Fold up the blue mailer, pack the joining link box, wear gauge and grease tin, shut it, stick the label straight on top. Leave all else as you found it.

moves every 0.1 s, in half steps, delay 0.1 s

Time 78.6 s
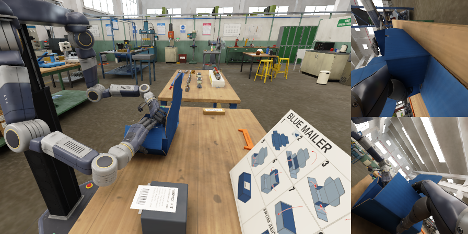C525 R472592401542554573511417555096t514487623i521606624m504606626r487607622l472603603e382575373 L489610465578560482523499597000t511459623i517446625m502448626r487447620l471448609e382579507

R506484531504500498500
R506490531504500500500t501502501
R505496529504500500500t501503501
R504498528
R505504525t502503501
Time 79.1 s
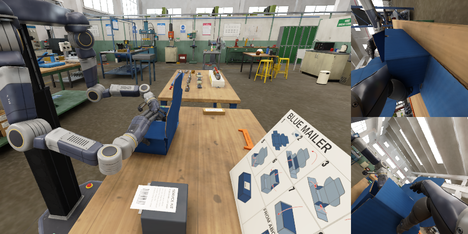C525 R474588409542551575510415552096t514487623i521606624m504606626r487607622l472603603e381576377 L489610465578560482523500597000t511459623i517446625m502448626r487447620l471449609e382579507

R504508520
R502508512
hold
Rt503503501
hold
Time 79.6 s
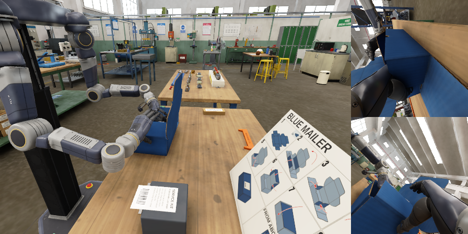C525 R475589412543551574510415552096t514487622i521606624m504606626r487607622l472603603e381576377 L489610465578560482523499597000t511459623i517446625m502448626r487447620l471448609e382579507

Rt504504501
hold
Rt504504502
hold
Rt505504502
Rt505505502
R498502505t502502501i500488502m500493500r500492500l500494503
R497506504500500500500t501501501i500483502m500488500r500488500l500490505
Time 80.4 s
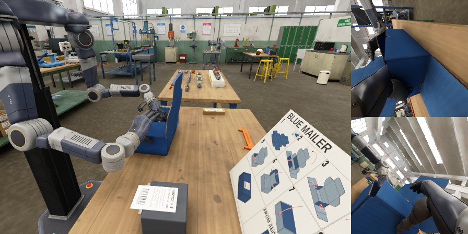C525 R475589412543551574510416553096t514487623i521606624m504606626r487607622l472603603e381576377 L489610465578560482523499597000t511459623i517446625m502448626r487447620l471448609e382579507

R496508502498500501500i500486501m500489500r500489500l500490505
R498508501496500502500i500491500m500489500r500488500
R498508501494500501500i500497500m500490500r500490500l500496501
R498506501494500501500i500497500m500495500r500495500l500496501
R498506501492500502500t501508503i500501500m500501500r500495500l500495501
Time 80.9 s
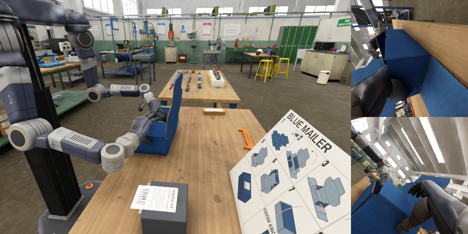C525 R474591412542554573511417555085t514488623i521587626m504589626r487588622l473591609e381576377 L489610465578560482523499597000t511459623i517446625m502448626r487447620l471448609e382580507

R501506502490500503500t501514504i500498500m500501500
R500506504489500501500t501513503
R501506506488500502500m500499500l500499500
R499506507486500503500
R500506509483500502500t501504500
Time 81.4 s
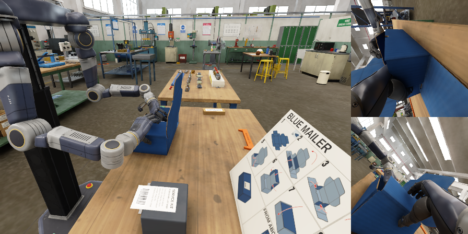C525 R474593411541562567512423563073t514498626i521585626m504588626r487584622l473586610e380576377 L489610465578560482523499597000t511459623i517446625m502448626r487447620l471448609e382580507

R502506508481500503500i500499500m500499500r500499500l500499500e497498490
R501506506480500504500t501504500m500498500
R501506506475500505500i500498499r500498500l499499500
R500508509473500505500t501503500m500498499l499499500
R500508509471500505500t501503500i500497500m500498500r500498500l500498500
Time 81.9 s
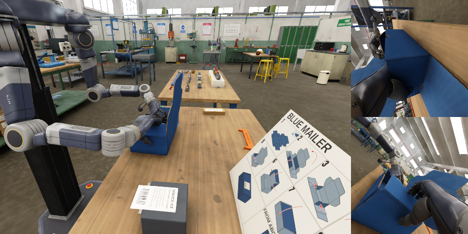C525 R474595412539575554515437577068t514502625i521584626m504586626r487582622l473584610e380576375 L489610465578560482523499597000t511459623i517446625m502448626r487447620l471448609e382580507

R501508511465502503500t501503500m500498500r500498500l500498500
R501508513464502501500t501503500i500497500m500498500r500497500l500498500
R501510515464502501500t500503500i500497500m500498500l500498500
R501512513464502501500t500503500m500498500r500498500l500498500
R500512512466502500500t500504500i500498500m500497500r500498500l500498500
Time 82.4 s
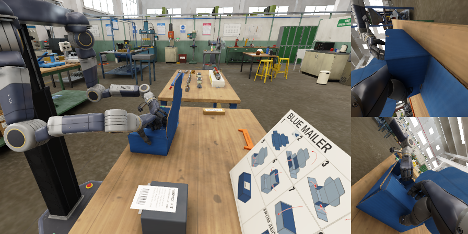C525 R475599414536590524518468593061t515505625i521579625m504583625r487579622l473581609e381575375 L489610465578560482522499597000t511459623i517446625m502448626r487447620l471448609e382580507

R500514512470502498500t501505500r500498500l500498500
R500516509471502497500i500498500m500498500r500498500l500498500
R500516509476500497500t501506500i500497500m500498500r500497500l500497500
Rt501507500i500497500m500497500
R500504504497500499500t501509500i500497500r500498500l500498500
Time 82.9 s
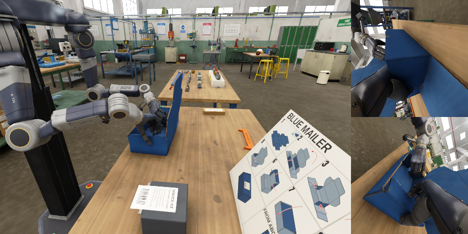C525 R475602415538592500519493598057t515506625i520576625m504579625r488575622l473577609e382575375 L489610465578560482522499597000t511459623i517446625m502448626r487447620l471448609e382579507

Rt501507500m500498500r500498500l500498500
Rt501505500i500499500
Rt501503500
R497506504499500498500t501510499i500497499m500499499
R496512502497500495500t502517499i500494499m500497499
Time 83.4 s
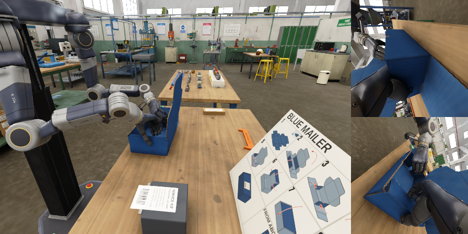C525 R475602415539592499519493598054t515507625i520576625m504577625r488573622l473575609e382575375 L489610465578560482522499597000t511459623i517446625m502448626r487447620l471448609e382580507

R496518500495500491500t502520498i500491499m500495499r500499500l500499500
R496520500494500489500t503520498i500490499m500494500r500496500l500496500
R496518502496500489500t503521497i500490498m500493499r500494500l500494500
R495516503498498488500t504522496i500490498m500493499r500493500l500493500
R494516501499498489500t505522496i500490498m500494499r500494500l500494500
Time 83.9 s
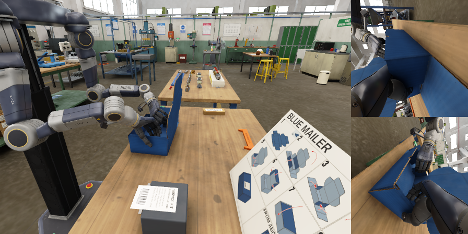C525 R475606412549587493519497598034t513518623i520565624m504567624r488567622l473569609e375578380 L489610465578560482522499597000t511459623i517446625m502448626r487447620l471448609e382579508

R495516503499500489500t506522496i500491499m500495500r500495500l500495500
R495514503500500491500t506522496i500490498m500496500r500496500l500496500
R495514503500498491500t507523495i500489497m500496499r500497500l500496500
R496514502501498493500t507524494i500487496m500495499r500496500l500496500 L501514502
R496514500502500495500t508524494i499485496
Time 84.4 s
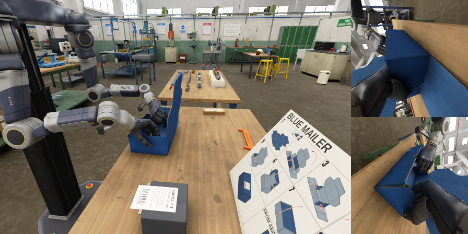C525 R474607411557582491519497598022t512525623i521563624m504560623r488560622l473562609e369579386 L489610465578560482522499597000t511459623i517446625m502448626r487447620l471448609e382579508

R496514500500500496500t508524493i499484495m500495499r500497500l500497500
R496514500500498496500t509525493i499482495m500494499r500497500l500497500
R496512497503498496500t510526492i500481494m500492498r500497500l500497500
R496512497504500498500t510527491i499480493m500492497r500497500l500497500
R497510495504500498500t510529490i499478491m501489496r500496499l500496500
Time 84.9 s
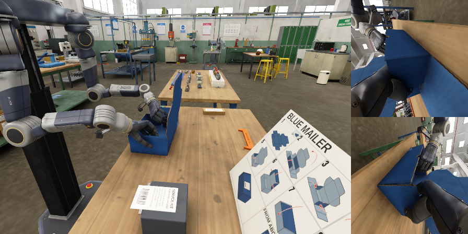C525 R474607410561579492519496598015t511529623i521560626m504558624r487556622l473557610e366580389 L489610465578560482522499597000t511459623i517446625m502448626r487447620l471448609e382579508

R496510493t511529490i499478491m501489496r501494497
R496508493504500503500
R496508493504500503500t512526490i497478491m500489495r501493497
R495508491
Rm500488494l500498499
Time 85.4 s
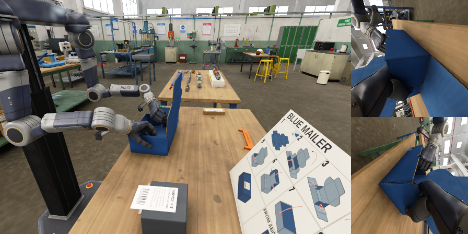C525 R473608409562578493518494598010t511532622i520558626m504557625r488556622l473554610e365580390 L489610465578560482522499597000t511459623i517446625m502448626r487447620l471448609e382579508

hold
R499506494503502501500t513525490i501480491
hold
R500506491
Lt504483494i502511496m502506497l501501500
Rt514525491i503481492m501488494l500499500 Lt500498500i500501500m500501500r500501500l500501500
Lt500501500i500499500m500499500r500499500l500499500
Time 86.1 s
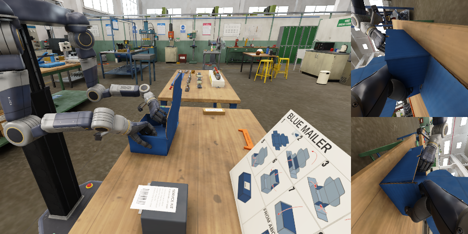C525 R473608409562578494518494598009t512532623i518557625m503556625r487555622l472554609e365580390 L489610465578560482523499597000t511460623i517446625m502447626r487447620l471448610e382579508

Lt500502500i499497500m499497500r500497500
Lt500503499i499496499m499496499r500495500l501498499
Lt501507500i500493500m499490500r500492500l500488500
Rt512524490i499481491m502488493l499499500 Lt503516500i502487500m500488499r499486501l501480500
Lt504517501m501490500r500489501l500486500
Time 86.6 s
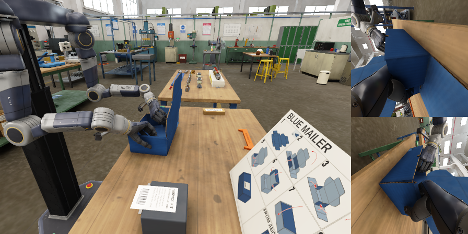C525 R473608409562578494518494598008t514533623i521556625m503556624r488555622l473554609e365580390 L489610466578560483522500598012t511466623i516440625m501439626r487440620l471440609e382579508

Lt505515500i503494500m502493499l501492500
Rt510523491 Lt502505501i503498500m502497500l501498500
Lt500498501
Rt510522492i494483492
Lt499495500
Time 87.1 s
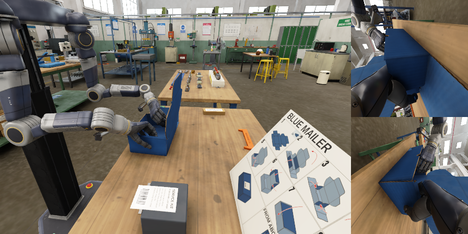C525 R473608408562578493518494598005t515533623i523554624m503554623r488554622l472554610e365580390 L489610465578560482522500597034t515479625i521431625m503431625r487431621l473428609e382579508

L499510498
Ri503487494l501498499 L500500500499500494500t500497500
L498482501499498498500
L499462503498496501500
L499444503501496506500
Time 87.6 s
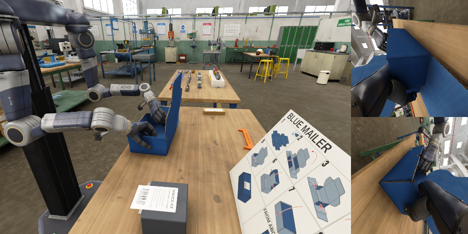C525 R473608408562578493518494598005t517533623i520553624m504553623r488553621l473553609e365580390 L489606466577561484521500598030t515476624i521431625m503431625r487431621l473428609e382580508

L499434507500496512500e525494529
Rt508523491i500486494m501490494 L499430514494498519500
L498434526490500524500
L498440530485502527500
Rt507523491i499486493 L499456539482504530500
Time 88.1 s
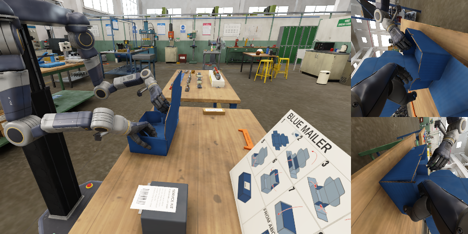C525 R473608408562578493519494598005t517533623i521553624m503553623r488553621l473552609e365580390 L488590470567572481519508598030t515475624i521431625m503431625r487431621l473428609e390578515

R497508499 L501476547481504531500
L505490559481504531500
L508498569483506532500
L509500575483508532500
Rt506522492m502490494 L511500578483508532500
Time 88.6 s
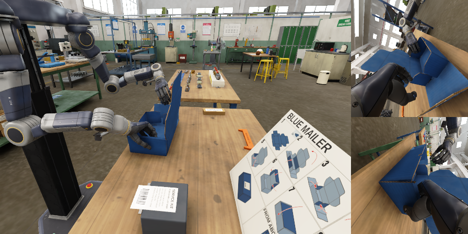C525 R473608408562578493519494598005t517533623i521552624m503552622r488552621l473552609e365580390 L489586485542584465518530594030t515475624i521431625m503431625r487431621l473428609e401571527

L512502580484506529500
L511502574485506527500e546454539
L507506555486504521500
L504512528491502512500
L499522503493502504500
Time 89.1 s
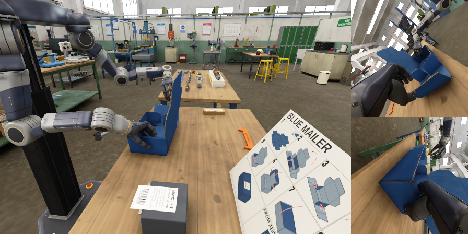C525 R473608408562578493519494598005t517533623i521552624m504552622r488552621l473552609e365580390 L491587503519585451513548587030t515475624i521431625m503431625r487431621l473428609e414561536

L495534487496500500500
Rt505522492i498487494 L495536482498500501500
L496520489
L497504495500500500500
hold
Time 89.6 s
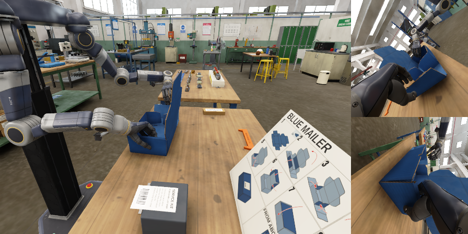C525 R473608408562578493519494598005t516533623i519552624m504552622r488552621l473552609e365580390 L490594501518583448513551585030t515475624i521431625m503431625r487431621l473428609e415561535

Rt505522492i501488495m501490493l501500500
hold
L499500498
R497508499498500501500 L497510495
R498508501496500502500m498491494l500498499 L497520490
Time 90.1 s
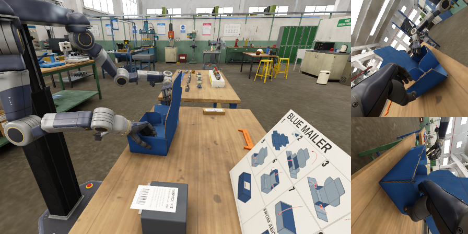C525 R473608408562578493519494598004t516533623i520552624m507552622r488552621l474553609e365580390 L490594501518583448513551585030t515475624i521431625m503431625r487431621l473428609e414561535

R499508503495500503500l499500500 L498526488
R498508501495500503500 L498526488
R498508501 L496526489
L496524489
L496516493
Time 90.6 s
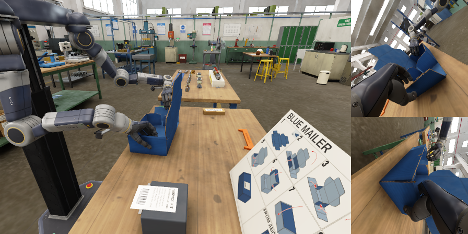C525 R473608408561579489519499598004t516533623i520552624m505552622r488552621l473553609e366580390 L490602498518583448513551585030t515475624i521431625m503431625r487431621l473428609e415563532

hold
hold
hold
L499498498t500496500i500502500m501503500r500503500l500503500
Lt500495500i500504500m501505500r500504500l500505500
Lt500495500m500505500r500504500
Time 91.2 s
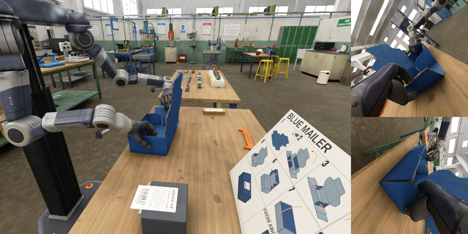C525 R473608408561578489519499598004t516533623i520552624m505552622r488552621l473553609e366580390 L489603497518583448513551585026t515473625i521432625m504432625r487432621l473430610e414563532

Lt500495500i500504500m500505500r500504500l500505500
Lt500496500i500504500m500505500r500504500l500505500
Rt504522492m500490494 Lt500495500i500504500m500505500r500504500l500506500
Lt500495500i500504500m500505500r500504500l500506500
Lt500495500i500504500m500505500r500504500l500506500
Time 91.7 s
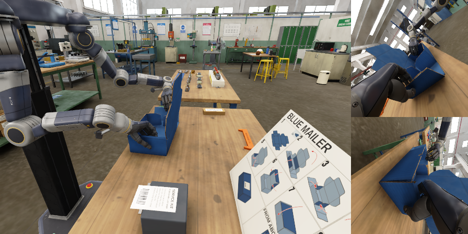C525 R473608408561578489519499598004t516533623i520552624m507552622r488552621l473553609e366580390 L489603497518583448513551585012t515466625i521438625m504441625r487439621l472439610e414563532

Lt500495500i500504500m500505500r500504500l500506500
Lt500495500i500504500m500505500r500504500l500506500
Li500504500m500505500r500505500
Lt500500499i500505500m500500499r500505500
Lt500500499i500505500r501500500
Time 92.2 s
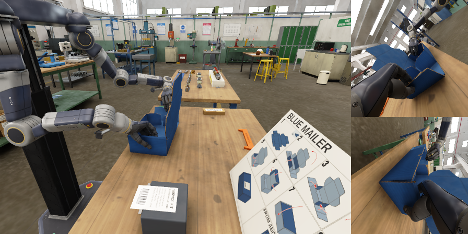C525 R473608408561578489519499598004t516533623i520551624m508552621r488552621l473553609e366580390 L489603497518583448513551585002t515462625i521444625m504446626r487445622l472447610e414563532

Lt500495499i500502500m500502499r500501500l500502500
Lt501484496i500504498m500505499r500502499
Lt503472489i499510495m500509497r500504499
Lt504464482i499516492m501511495r501506498
Rm497490493r500496498 Lt504466482i499515492m501511494r501506497
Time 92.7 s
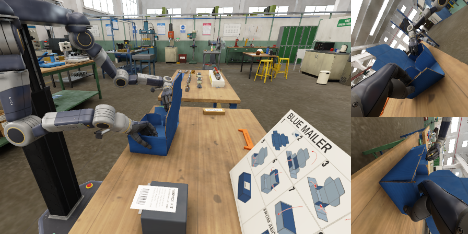C525 R473608408561578489519499598004t516533623i520551624m508552621r488552621l473553609e366580390 L489603497518583448513551585000t515460625i521448625m503447626r487445622l472449610e414563532

Lm501512494r501507497l500501500
R497506499500500500500
Rm502492495r501496498 Lt505466483
R499506498
hold
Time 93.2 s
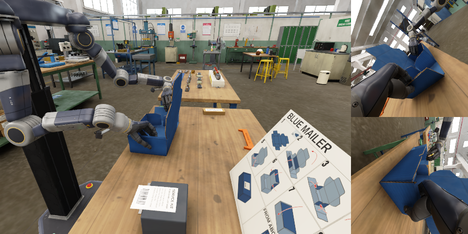C525 R473608409561578488519500598004t515533623i520551624m503551621r488552621l473553609e365580390 L490603497518583448514550585000t515460625i522448624m503447626r487446622l472450610e414563532

hold
hold
L498498496
hold
hold
L496482484509500500500
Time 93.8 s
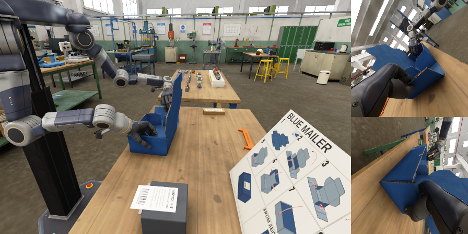C525 R473608408561578488519500598004t515533623i520551624m504552621r488552621l473553609e365580390 L489603497518583448514550585000t515460625i522448624m503447626r487446622l472450610e414563532

L494466472520500498500
L491458464525498495500
L490458460525498495500t505465482i498513494m502512493e481508503
L489460456525498495500
L489464451528500496500
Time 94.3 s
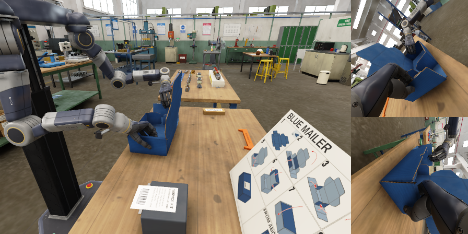C525 R473608408561578488519500598004t516533623i520551624m504551621r488551620l473553609e365580390 L488594490522591465515532594000t515460625i523449624m504447626r487444623l472449610e410565532

L488466445528500496500r502509496l501501499
L487466439529498495500
L486472433528498494500
Rt503523491m501492495r500498499 L485478426528500494500
L485484422528500494500r501513494
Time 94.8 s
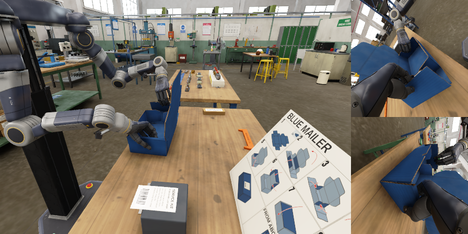C525 R473608408561578488519500598004t516531623i520551624m504550620r488549619l473553609e365580390 L486586477527596493515502599000t514461625i523448624m505446626r487441624l473451609e412564531

Rt502525491i500490495m501494497r500501501 L483490423524502494500
Rt502527490i500492496m501496498r500501501 L484494442511502496500t509462481r502515493
Rt503530489i500491496m501494498l500499500 Lt507462482m499512494r501511495
Ri499488496m500490496r500498499 Li497513494r501507497
Rt504528490i498487495
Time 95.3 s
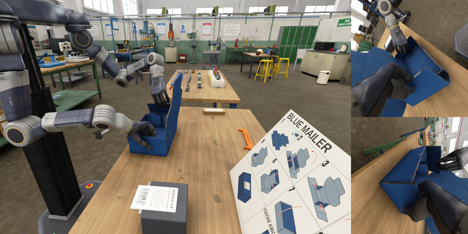C525 R474608408561578488519500598003t515531623i522550624m506550621r488551620l473552609e365580390 L483584466530595509515485598000t513461625i523449624m503447626r487442623l473451609e420562528

Rr500497499l500499500 L500502500496500500500t504472488i497511495m502510495r501506498
L505500504494500501500t501490497i498504498m501503498r500502499
Rt504531488i501488494m497498500r501496498 L508498510489500501500t500501500i499499500m501499500r500499500l500499500
Rt505531488i502489494m497496498l500499500 L509498513487500501500t500502500i500498500m500498500r500498500l500498500
L508500514487500501500t500503500i500497500m500497500r500497499l500496500
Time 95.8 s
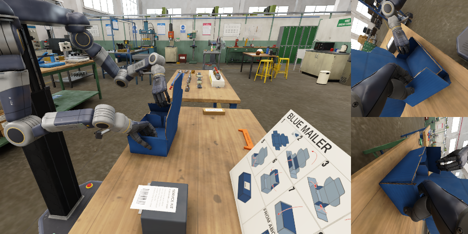C525 R473608408561578488519500598003t514530624i521548624m506549622r488549620l473551609e365580390 L484584467529596504516491598002t512463625i524448624m503445627r487440624l473450609e419562528

L507498517486500503500t500503499i500496499m500496499r500496499l500495500e491500509
Rt505529489m501493497r500497499l500499500 L507498517486500503500t502510499i500487501m500489499r500491499l499486500e492498511
L505500518488500502500t503519498i500479501m501483499r501485499l499481501
L504500520486500503500t503526498i500474502m501478500r501480499l499475501
L504504523486500503500t501524500i498473501m501477500r501477499l499476500
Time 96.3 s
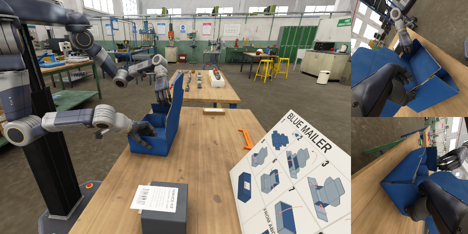C525 R473608408561578488519500598003t513531624i517549624m504549622r488549620l473550609e365580390 L486584471527596492516504599035t514479624i524430625m504430626r487427622l472431610e416563530

L505508525486500503500t500522500i498474500m500477500r500478499l500475495
L505510527484500504500t500519499i498478498m500476499r500480500l501481494
L505510527483500502500t500513499r500488500l501485493
L505512525483500502500t500507499r500493500l500493496
Rt505529489m501492496r501496498l500499500 L503514521483500502500m500497500r500496500l500497498
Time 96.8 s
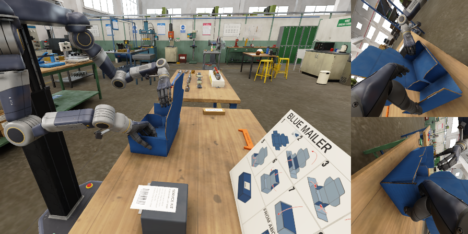C525 R473608408561578488519500598003t513531624i517549624m504549622r488549620l473550609e365580390 L488586478524594477516520597096t515511623i521395624m504395625r488396622l472398603e413564531

L501512515484500504500
L501510513484498504500
R498506501i502488495l499499500 L501510511485500501500
L501510511485500501500
L500510509486500503500
